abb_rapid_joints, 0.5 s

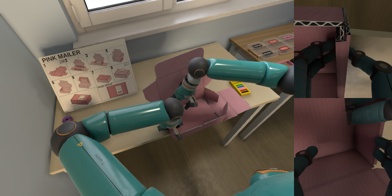R joints 101 26 -65 80 81 -82 -25, 506 99 77, -3 25 -97, -15 96 25, 94, tips 0 -52 146, 12 59 145, -12 59 145. L joints 88 65 -74 126 62 -77 3, 446 153 28, 22 -4 -97, -14 99 -8, 14, tips 0 11 145, 12 -21 146, -12 -20 146. Torso joints 381. Base. Camera 140 255 657, 62 -4 -78, -16 -98 -8
T_ROB_R: MoveAbsJ [101.0,25.8,-64.6,80.2,80.9,-81.5,-25.5], vmax, fine, tool0;
T_ROB_R: g_MoveTo 93.6;
T_ROB_R: Set_thumb [0.0,-51.7,145.7];
T_ROB_R: Set_index [11.5,59.1,145.2];
T_ROB_R: Set_middle [-11.5,59.0,145.4];
T_ROB_L: MoveAbsJ [88.1,65.5,-73.7,126.1,62.3,-77.2,2.8], vmax, fine, tool0;
T_ROB_L: g_MoveTo 14.2;
T_ROB_L: Set_thumb [0.0,11.0,144.6];
T_ROB_L: Set_index [11.5,-20.5,145.5];
T_ROB_L: Set_middle [-11.5,-20.1,146.2];
Set_torso [381.5];
Set_base [0.0,0.0,0.0];

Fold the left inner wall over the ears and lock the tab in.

T_ROB_R: MoveAbsJ [101.5,24.0,-66.6,77.8,79.8,-83.0,-24.9], vmax, fine, tool0;
T_ROB_R: g_MoveTo 70.6;
T_ROB_R: Set_thumb [0.0,-52.0,145.7];
T_ROB_R: Set_index [11.5,36.8,147.7];
T_ROB_R: Set_middle [-11.5,36.7,146.9];
T_ROB_L: MoveAbsJ [88.2,65.6,-73.6,125.8,62.5,-77.1,2.4], vmax, fine, tool0;
T_ROB_L: g_MoveTo 19.0;
T_ROB_L: Set_thumb [0.0,18.4,145.0];
T_ROB_L: Set_index [11.5,-17.9,146.5];
T_ROB_L: Set_middle [-11.5,-17.7,146.6];
Set_base [0.0,0.1,0.0];
